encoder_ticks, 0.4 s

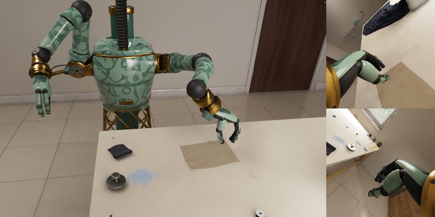R joints 170 -15 -35 134 -74 44 63, 399 -241 123, 34 2 -94, 93 9 34, 25, tips 11 4 105, 17 36 99, 3 46 105. L joints 111 26 62 58 78 102 -58, 498 305 46, 11 6 -99, 11 -99 -5, 21, tips 12 -22 105, 18 -56 105, 3 -57 105. Torso joints 481. Camera 1127 -4 505, -87 14 -47, 15 99 2
3988,1878,1648,3571,1204,2550,2760,25,11,4,105,17,36,99,3,46,105,3306,2347,2758,2704,2936,3203,1390,21,12,-22,105,18,-56,105,3,-57,105,481

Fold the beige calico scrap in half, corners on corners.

3989,1879,1647,3571,1204,2550,2760,25,11,4,105,17,37,99,3,46,105,3238,2301,2756,2572,2962,3191,1300,22,13,-23,105,18,-56,105,3,-57,105,481
